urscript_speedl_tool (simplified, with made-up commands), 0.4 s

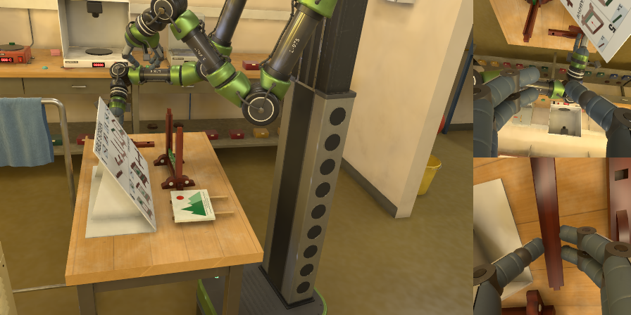R -404 639 1385, -7 98 -17, -15 16 98, 12, tips 0 -15 144, 12 14 146, -12 14 146. L -249 300 1182, -10 79 60, -97 5 -22, 26, tips 0 22 145, 12 -21 146, -12 -21 146. Base. Camera 721, 4 45 89, 100 -8 0

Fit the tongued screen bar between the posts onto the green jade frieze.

right: speedl(in_tool([-0.011, -0.051, -0.192, 0.48, 0.25, 0.25]), a=5)
right: rq_move(254)
right: set_thumb([0.000, 0.000, 0.000])
right: set_index([0.000, 0.000, 0.000])
right: set_middle([0.000, 0.000, 0.000])
left: speedl(in_tool([-0.001, 0.000, 0.001, 0.00, 0.00, 0.00]), a=5)
left: rq_move(201)
left: set_thumb([0.000, 0.000, 0.000])
left: set_index([0.000, 0.000, 0.000])
left: set_middle([0.000, 0.000, 0.000])
set_base([0.000, 0.000, 0.000])
